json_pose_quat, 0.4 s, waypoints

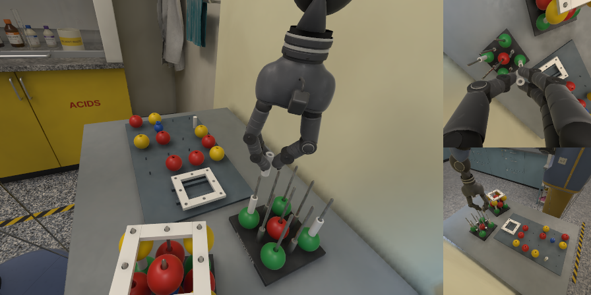R 845 -325 237, 1 1 -100, -79 61 0, 0, tips 0 -12 177, 15 10 179, -15 12 178. Base. Camera 628 -567 471, 34 74 -59, 93 -35 9
{"arm": {"position": [0.845, -0.325, 0.237], "rotation": [0.004, -0.441, 0.897, 0.002], "gripper": 0.000, "thumb": [0.000, -0.012, 0.177], "index": [0.015, 0.010, 0.179], "middle": [-0.015, 0.012, 0.178]}, "base": [0.000, 0.000, 0.000]}

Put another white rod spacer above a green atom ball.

{"arm": {"position": [0.848, -0.419, 0.237], "rotation": [0.002, -0.443, 0.896, -0.001], "thumb": [0.000, -0.005, 0.175], "index": [0.015, 0.006, 0.177], "middle": [-0.015, 0.008, 0.177]}}
